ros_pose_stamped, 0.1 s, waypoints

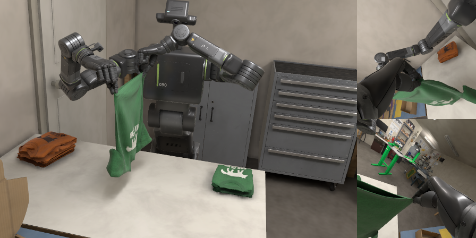R 558 -133 1215, 20 41 -89, 39 80 46, 0, tips 11 45 125, 17 52 126, 6 45 63, -10 43 56, -22 41 51. L 315 -94 1216, 30 -23 -92, -3 97 -26, 0, tips 13 -40 125, 24 -47 125, 6 -50 126, -10 -43 56, -22 -42 51. Base. Camera 1689 217 1590, -92 -10 -37, -13 99 7
right_pose: {position: {x: 0.5581, y: -0.1332, z: 1.2150}, orientation: {x: 0.220, y: 0.947, z: 0.229, w: 0.051}}
right_gripper: {position: 0.0000}
right_thumb: {thumb_x: 0.0113, thumb_y: 0.0449, thumb_z: 0.1247}
right_index: {index_x: 0.0169, index_y: 0.0523, index_z: 0.1259}
right_middle: {middle_x: 0.0065, middle_y: 0.0452, middle_z: 0.0626}
right_ring: {ring_x: -0.0100, ring_y: 0.0430, ring_z: 0.0559}
right_little: {little_x: -0.0216, little_y: 0.0415, little_z: 0.0509}
left_pose: {position: {x: 0.3147, y: -0.0945, z: 1.2161}, orientation: {x: -0.036, y: 0.980, z: -0.125, w: 0.148}}
left_gripper: {position: 0.0000}
left_thumb: {thumb_x: 0.0133, thumb_y: -0.0399, thumb_z: 0.1248}
left_index: {index_x: 0.0241, index_y: -0.0470, index_z: 0.1247}
left_middle: {middle_x: 0.0058, middle_y: -0.0496, middle_z: 0.1258}
left_ring: {ring_x: -0.0099, ring_y: -0.0428, ring_z: 0.0557}
left_little: {little_x: -0.0223, little_y: -0.0419, little_z: 0.0509}
base: {forward: 0.0000, left: 0.0000, turn_left: 0.000}

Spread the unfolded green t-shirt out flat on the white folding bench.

right_pose: {position: {x: 0.5539, y: -0.1786, z: 1.2079}, orientation: {x: 0.234, y: 0.938, z: 0.249, w: 0.065}}
right_thumb: {thumb_x: 0.0190, thumb_y: 0.0807, thumb_z: 0.1061}
right_index: {index_x: 0.0236, index_y: 0.0166, index_z: 0.1052}
right_middle: {middle_x: 0.0066, middle_y: 0.0447, middle_z: 0.0628}
right_ring: {ring_x: -0.0101, ring_y: 0.0427, ring_z: 0.0557}
right_little: {little_x: -0.0211, little_y: 0.0413, little_z: 0.0511}
left_pose: {position: {x: 0.3097, y: -0.1333, z: 1.2100}, orientation: {x: -0.033, y: 0.981, z: -0.125, w: 0.144}}
left_thumb: {thumb_x: 0.0196, thumb_y: -0.0755, thumb_z: 0.1057}
left_index: {index_x: 0.0179, index_y: -0.0314, index_z: 0.1164}
left_middle: {middle_x: 0.0045, middle_y: -0.0323, middle_z: 0.1148}
left_ring: {ring_x: -0.0100, ring_y: -0.0422, ring_z: 0.0562}
left_little: {little_x: -0.0220, little_y: -0.0420, little_z: 0.0510}
base: {forward: -0.0008, left: 0.0000, turn_left: 0.000}
